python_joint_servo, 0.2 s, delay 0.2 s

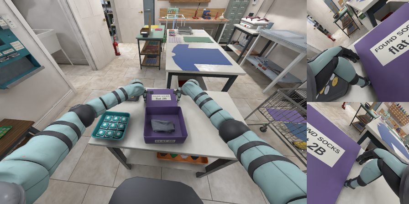R joints 62 18 -32 48 50 -65 48, 687 -111 14, 0 14 -99, 100 3 0, 60, tips 13 3 105, 18 76 105, 3 75 105. L joints 65 30 -57 62 56 -68 80, 664 127 13, 2 -13 -99, -99 -16 0, 61, tips 13 -3 104, 18 -76 105, 3 -76 105. Torso joints 276. Base. Head 6 41. Camera 125 9 544, 68 7 -73, 10 -100 -1
right.servo_j([1.088, 0.307, -0.559, 0.836, 0.865, -1.141, 0.846])
right.gripper.move(0.060)
right.move_thumb(0.013, 0.003, 0.105)
right.move_index(0.018, 0.076, 0.105)
right.move_middle(0.003, 0.075, 0.105)
left.servo_j([1.138, 0.518, -0.986, 1.078, 0.983, -1.180, 1.391])
left.gripper.move(0.061)
left.move_thumb(0.013, -0.003, 0.104)
left.move_index(0.018, -0.076, 0.105)
left.move_middle(0.003, -0.076, 0.105)
torso.move(0.276)
base.move(0.000, 0.000, 0.000)
head.move(0.099, 0.720)

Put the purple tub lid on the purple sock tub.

right.servo_j([1.092, 0.299, -0.561, 0.833, 0.861, -1.143, 0.853])
right.gripper.move(0.061)
left.servo_j([1.142, 0.507, -0.987, 1.068, 0.983, -1.181, 1.391])
left.move_index(0.018, -0.075, 0.105)
left.move_middle(0.003, -0.075, 0.105)
